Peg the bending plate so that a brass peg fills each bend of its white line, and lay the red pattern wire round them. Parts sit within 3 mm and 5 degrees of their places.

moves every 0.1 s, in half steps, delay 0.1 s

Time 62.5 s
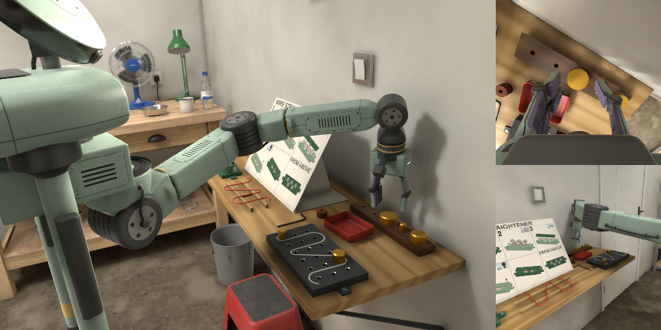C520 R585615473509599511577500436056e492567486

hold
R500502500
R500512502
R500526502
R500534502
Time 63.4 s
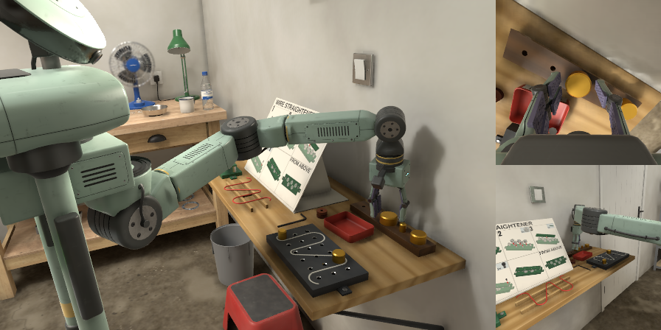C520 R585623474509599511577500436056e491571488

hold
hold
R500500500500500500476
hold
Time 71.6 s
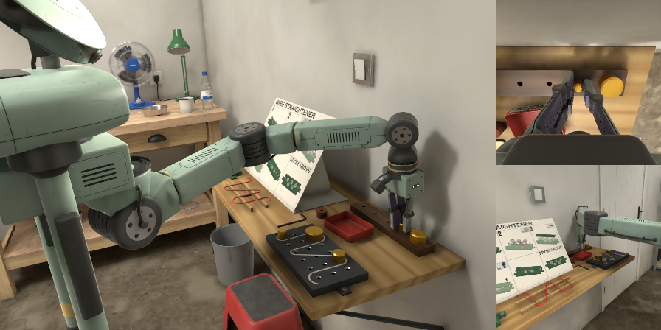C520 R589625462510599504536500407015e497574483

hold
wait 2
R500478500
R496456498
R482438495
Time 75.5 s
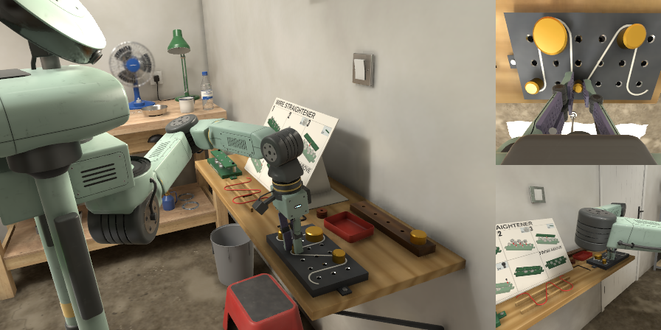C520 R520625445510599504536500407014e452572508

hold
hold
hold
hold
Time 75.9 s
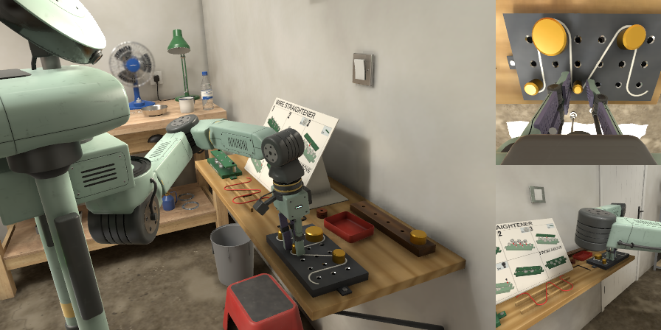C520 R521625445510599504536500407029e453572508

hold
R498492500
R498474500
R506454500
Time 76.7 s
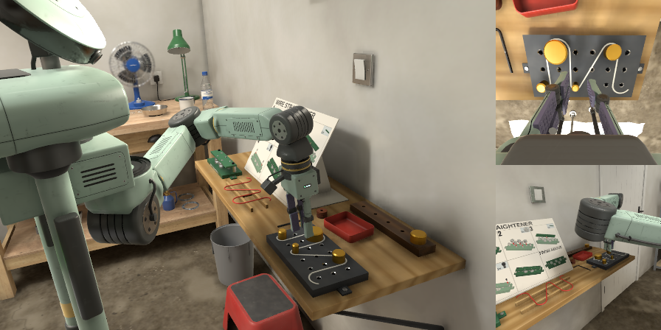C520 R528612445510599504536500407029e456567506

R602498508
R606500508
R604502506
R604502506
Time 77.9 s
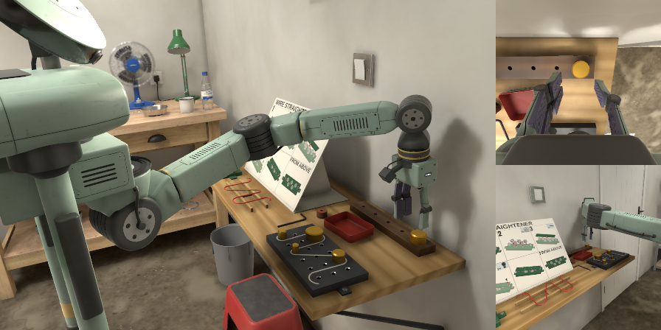C520 R592613449509600503536500407053e502568475

R514514503
hold
hold
hold
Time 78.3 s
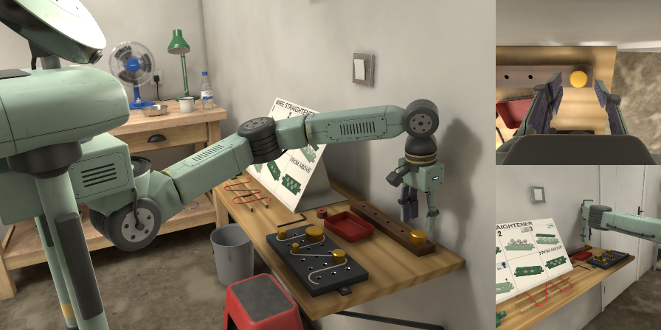C520 R594615449510599504536500407053e503569475

R502514500500502500500
R502528500
R502534500
R500532502
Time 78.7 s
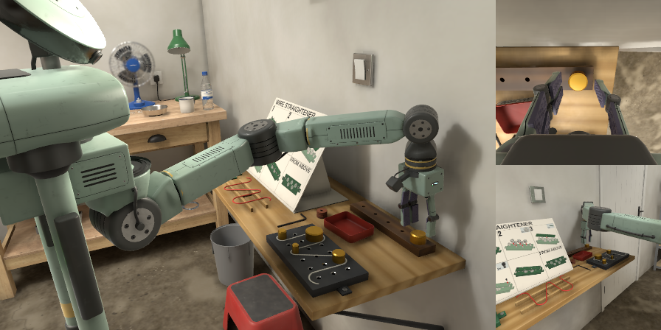C520 R594619449510599504535500406053e503571475

R500528500
R500522500
R500512500
hold
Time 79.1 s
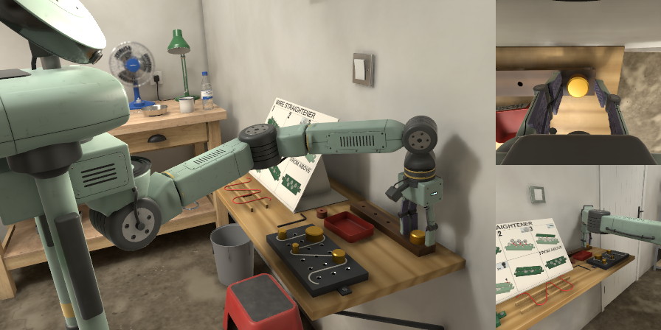C520 R594624449510599504535500406053e503573476

hold
R500500500500500500471
hold
hold
hold
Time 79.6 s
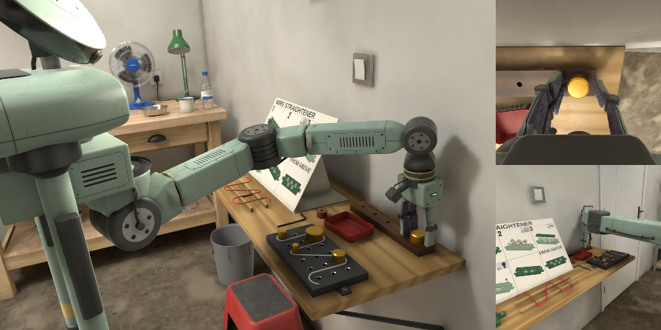C520 R594625449510599504535500406048e503574476

hold
hold
hold
hold
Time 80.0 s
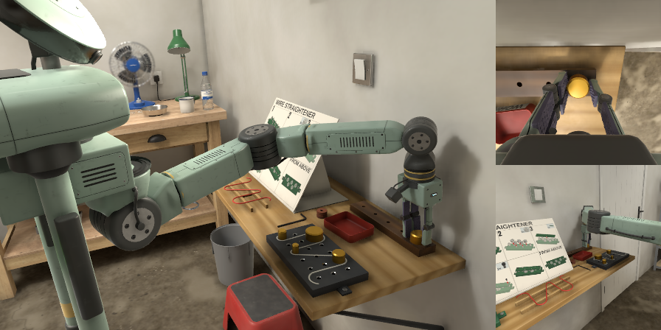C520 R594625449510599504535500406035e503574476

hold
hold
R500478500
R498456500
R482436493
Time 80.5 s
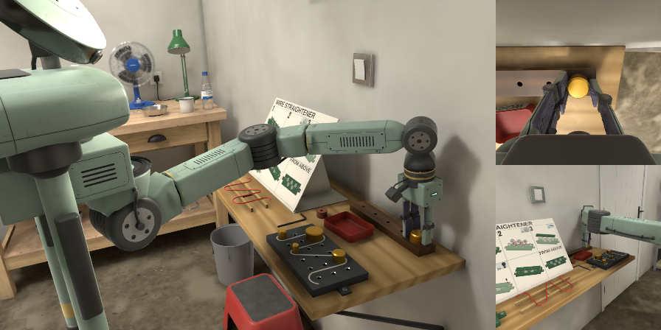C520 R594623450510599504535500406035e503573476

R463432482
R438454471
R416480461
R406496459
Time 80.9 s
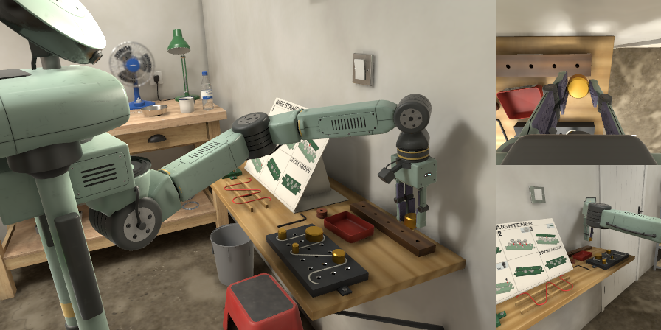C520 R584611445511599504535500406035e496566482

R404500457
R404500455
R406500455
R406498457
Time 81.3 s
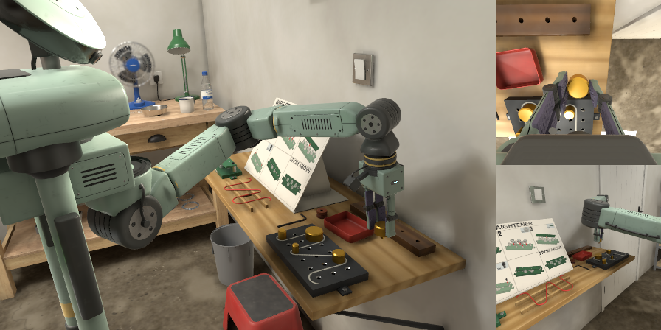C520 R566611437511599504535500406035e488564488

R404500457
R404500455
R408502457
R414514459
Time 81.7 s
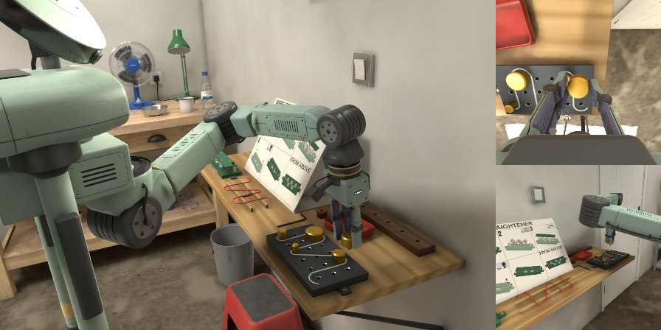C520 R545611427511599504535500406035e481562493

R426528464
R455538477498500502500
R484538493
R496524498
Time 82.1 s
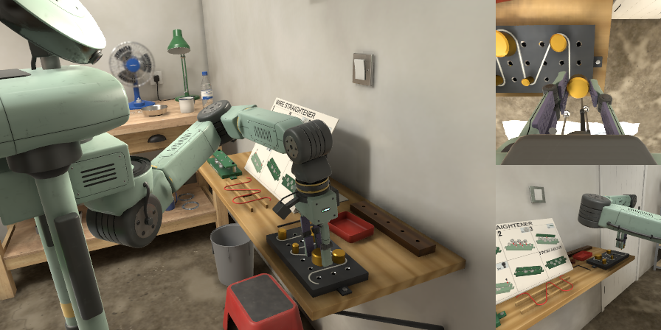C520 R530616420511599504535500406035e478562495

hold
hold
hold
R502500500
R502504500
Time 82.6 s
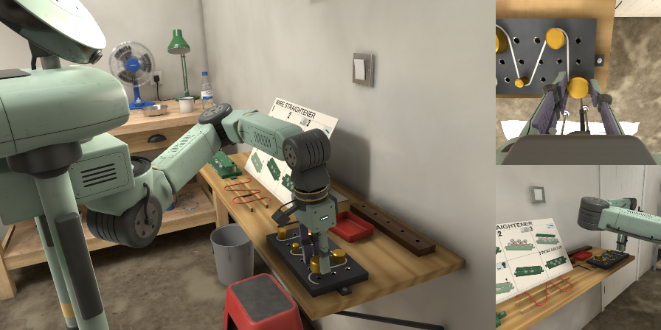C520 R530619420510599503535500406035e478564495

R502508498
R500510498
R500510498
R500508500
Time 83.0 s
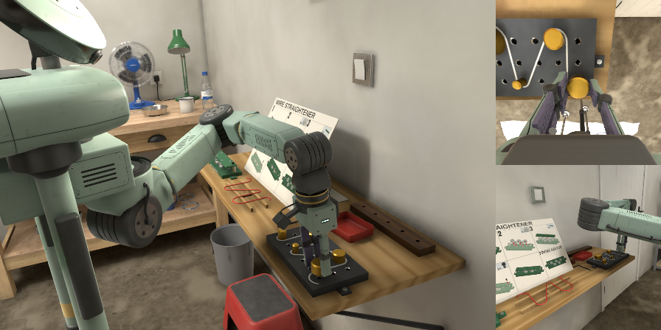C520 R530621420510599504535500406035e478564495

R500508500
R500510500
R502512500
R502498500
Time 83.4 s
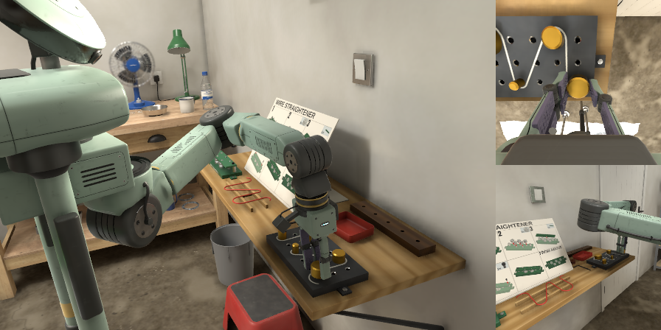C520 R530623420510599504535500406035e479565496

hold
hold
hold
hold
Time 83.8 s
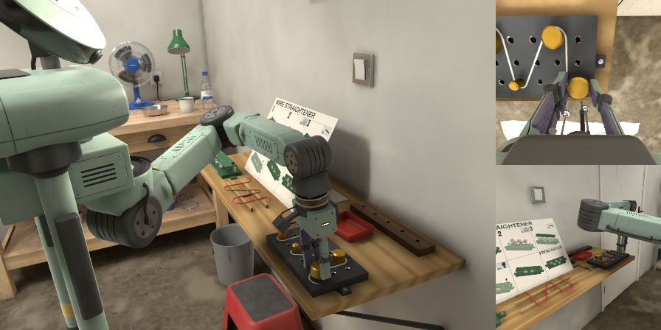C520 R530622420509599504535500406035e478565495

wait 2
R502502500
R500506500
R500508500
R502508500
R502508500
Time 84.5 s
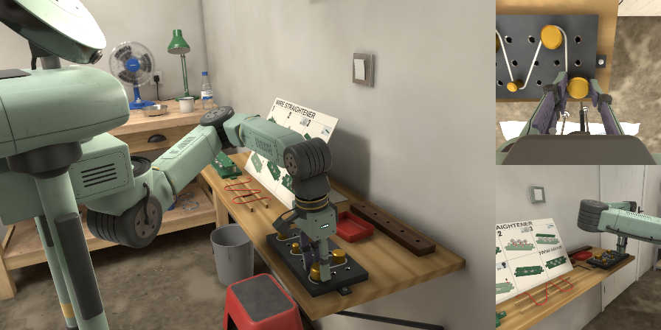C520 R530624420510599503535500406035e478565496

R502506500
R502504500
hold
hold
R500500500
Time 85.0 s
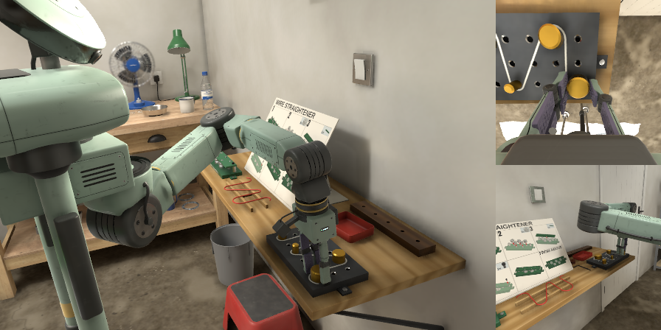C520 R530625420510599504535500406035e479566496

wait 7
R500500500500500500515
hold
hold
hold
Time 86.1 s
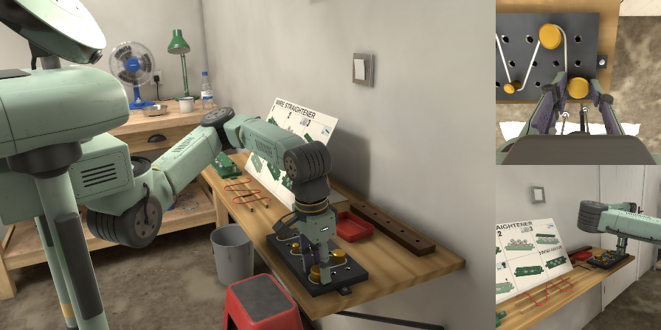C520 R530625420510599504535500406041e479566496

hold
hold
R500496500
R500478500
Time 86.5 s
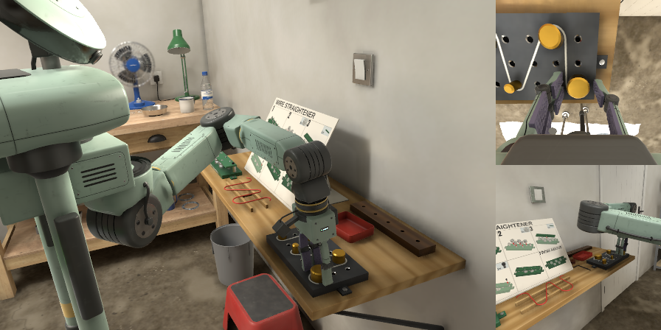C520 R530625420510599503535500406050e479566496

R500458502
R495442512500496500500
R490436528500486500500
R481456557500464500500
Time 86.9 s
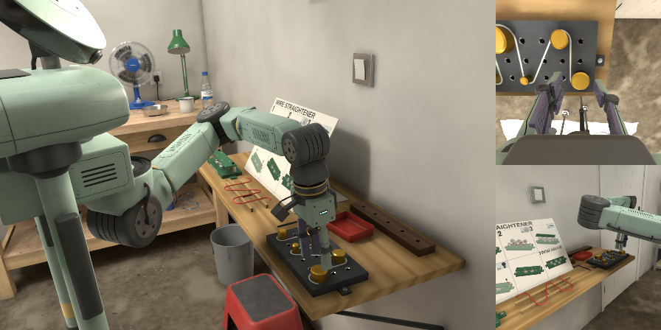C520 R529615421510599504537500407050e477562496

R471480583500444500464
R467496598500436502500
R464500602498436502500
R464500600498436502500
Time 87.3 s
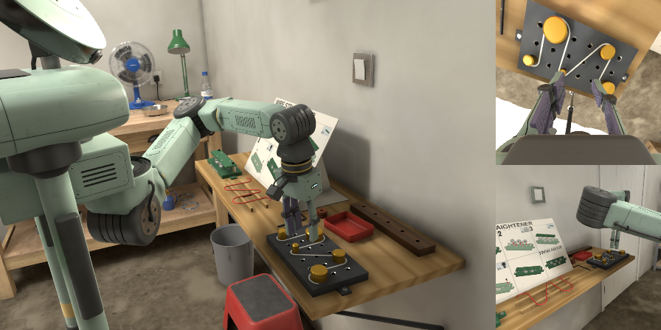C520 R523611440508599507571499429041e461559502

R462500602500434500500
R464500600502436500500
R464500600500438502500
R464500602500436502500
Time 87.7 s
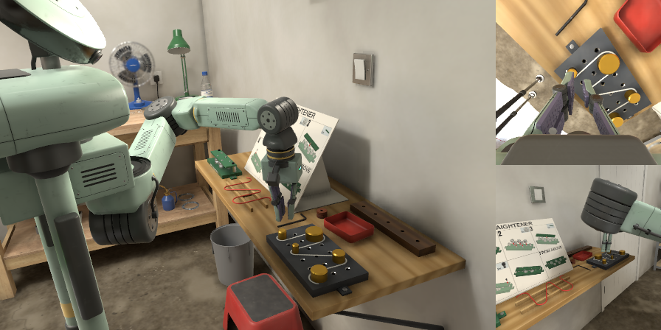C520 R515610462504600509596499471014e440559506

R462500604500434500500
R462500602500436500500
R464502602500436502500
R464502602500436502500
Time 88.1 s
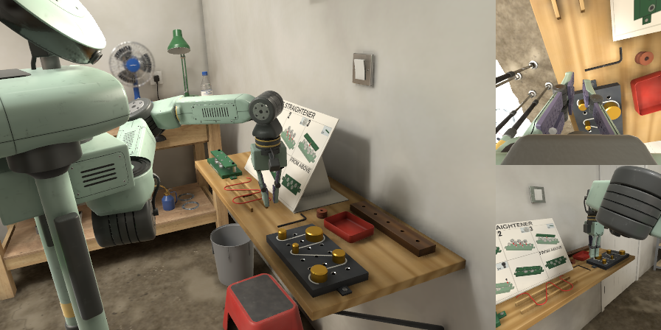C520 R507611484499600508598499519014e423559506

R464500602502434500500
R465498598502436500500
R464500600500438500500
R464500602500438500500
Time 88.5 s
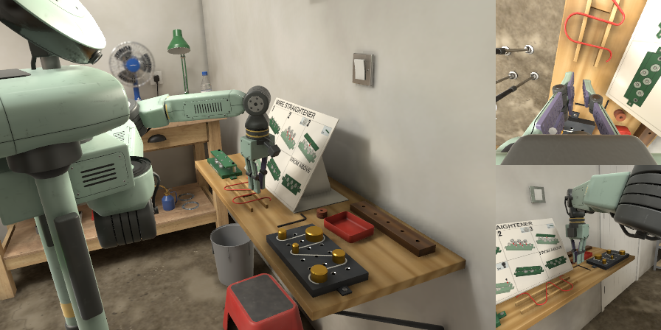C520 R499611506495600506577500564014e413558504

R464500600502436500500
R464500600502436500500
R465504598502438500500
R469516588500444500500
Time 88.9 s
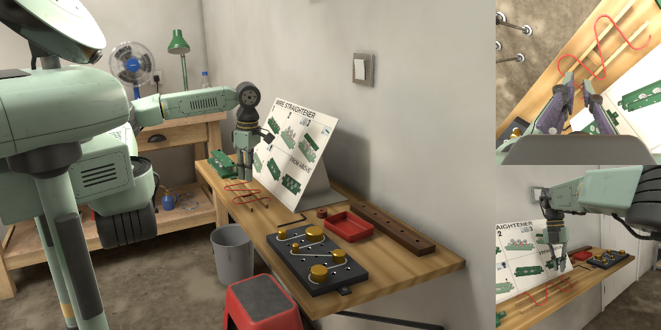C520 R491611528493600503538500592014e409558503

R476528569502454500500
R488538541502474500500
R497538514
R502526502
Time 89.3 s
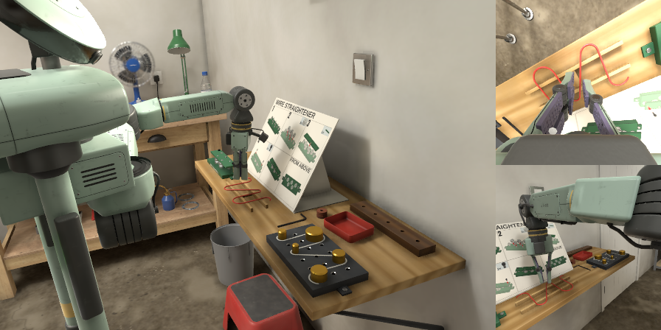C520 R487618541493600500512501599014e409562504

hold
hold
hold
hold
R504516500
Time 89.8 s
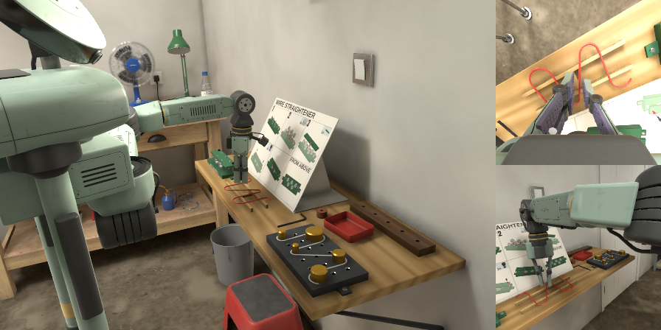C520 R487619541493600501512500599014e409562504

R506530502
R506534502500498502500
R502528500
R500522500
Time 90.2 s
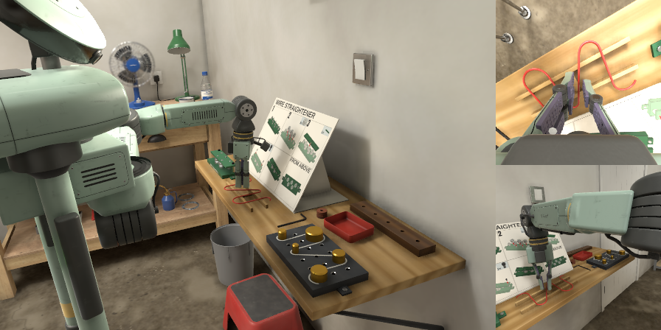C520 R488624541492600501512500599014e410564505

R500518500
R500510500
hold
R500502500502502500486
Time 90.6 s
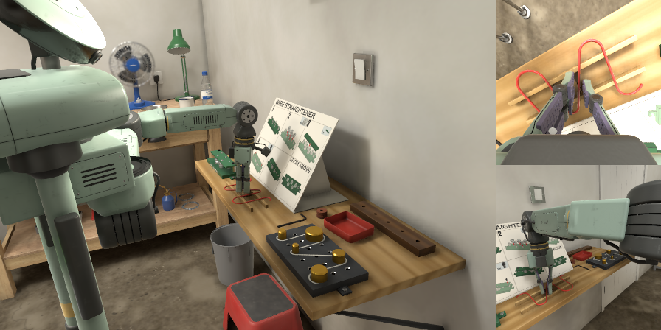C520 R488628541492600501511500599014e410566505

hold
R500502500500500498500
hold
R500500500500500500500
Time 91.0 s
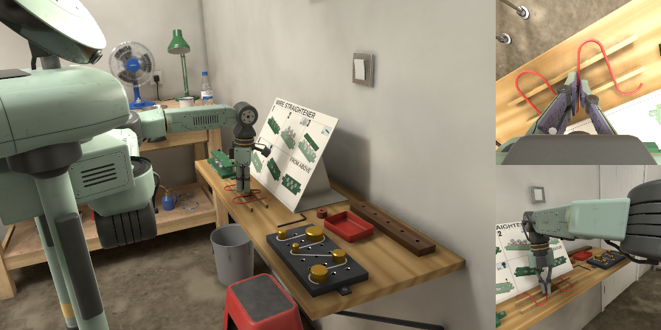C520 R488628541492600501512500599004e409566505

hold
hold
hold
R500476500
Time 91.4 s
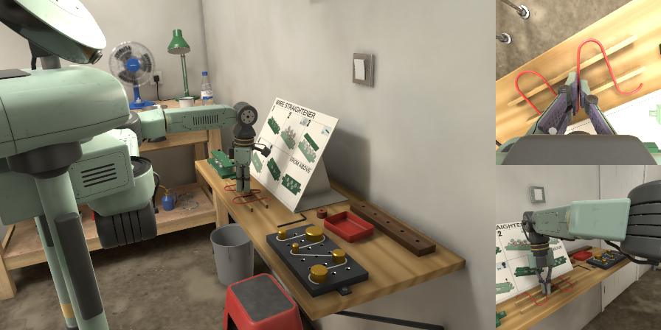C520 R488628541492600501512500599003e410566505

R500452500
R500438492500502500500
R501436480500508500500
R500454464500526500500
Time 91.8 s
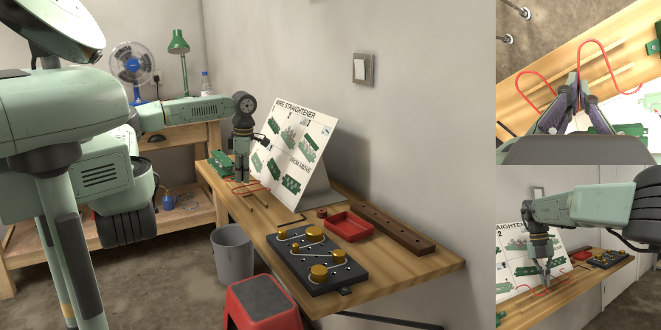C520 R488618540492600502513499599003e410562504

R499474446498548500500
R500492434498558502500
R502498426500560502500
R502500426500558500500
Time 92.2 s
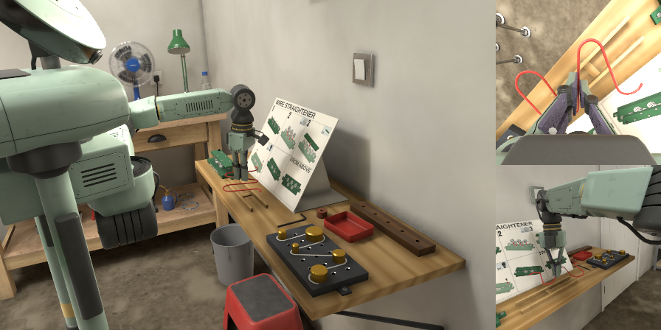C520 R488613528493600505547499588003e406559502

R502500426498560500500
R504502428498558502500
R508502426498558502500
R512500427498558500500
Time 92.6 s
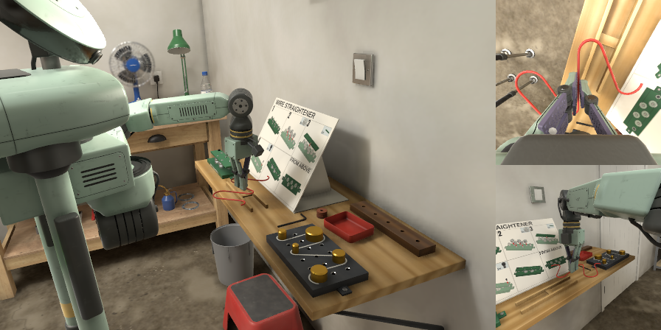C520 R489613512495600508580499560003e402560501

R514500427498560500500
R518500429498560500500
R522500429498560502500
R524500429498560502500
